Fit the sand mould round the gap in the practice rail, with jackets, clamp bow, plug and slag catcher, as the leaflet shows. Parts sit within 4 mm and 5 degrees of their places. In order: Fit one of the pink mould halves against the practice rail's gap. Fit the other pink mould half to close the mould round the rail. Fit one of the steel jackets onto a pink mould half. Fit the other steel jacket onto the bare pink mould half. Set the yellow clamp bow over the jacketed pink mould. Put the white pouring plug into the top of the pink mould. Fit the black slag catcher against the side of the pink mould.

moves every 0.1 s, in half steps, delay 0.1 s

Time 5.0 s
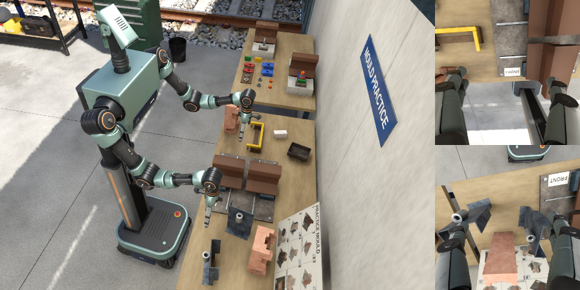C547 R506797422500600500531500595126t500425646i512574647m488574647e435765445 L550797551500600500469500405126t500575645i512426647m488426647e477762573

L497506543503480499500t500488500i500512500m500512500
L495510561504472498500t500488500i500512500m500512500
L496512571504466498500t500490500i500511500m500511500
L497510573506466499500t500493500i500511500m500511500
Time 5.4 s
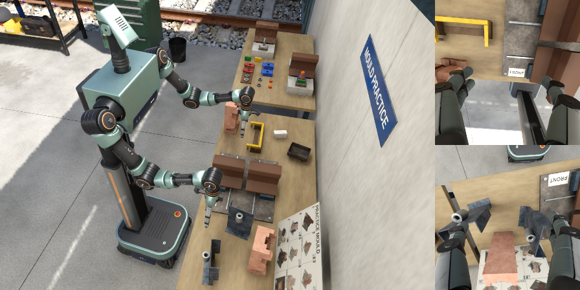C547 R506797422500600500531500595126t500425646i512574647m488574647e435765445 L550799563501600503489503401107t500563646i512439647m488439647e476761583

L495508572507466500500t500494500i500511500m500511500
L494506567506464499500t500494500i500510500m500510500
L492506563506464499500t500494500i500504500m500504500
L489504564507464500500t500493500i500504500m500504500
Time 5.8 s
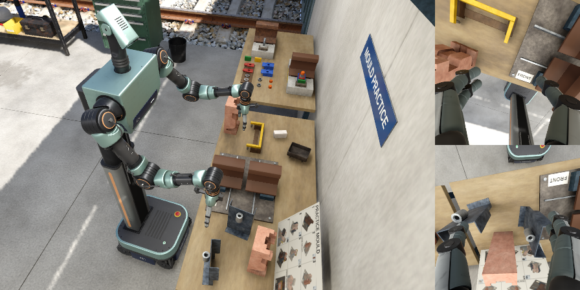C547 R507797422500600500531500595126t500425646i512574647m488574647e435765445 L550801579500600507516507401089t500555646i512450647m488450647e474759594

L488500561506466501500t500501500
L489498559506464501500t500488500i500514499m500514499
L489498559508464502500t500497500i500501500m500501500
L488498558507466504500t500494500i500503500m500503500
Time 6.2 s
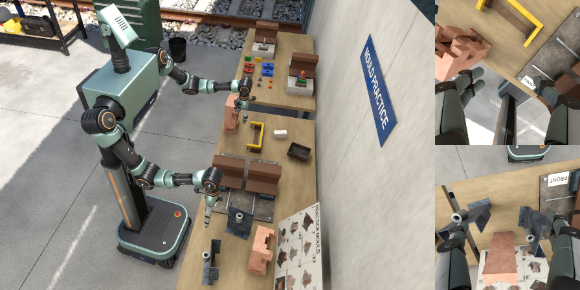C547 R506797422500600500531500595126t500425646i512574647m488574647e435765445 L548801592496599512541512410073t500547646i512458647m488458647e473755603

L485496559505466503500t500502499i500494500m500494500
L485494559505464503500
L485492559507464504500
L484492561507464504500
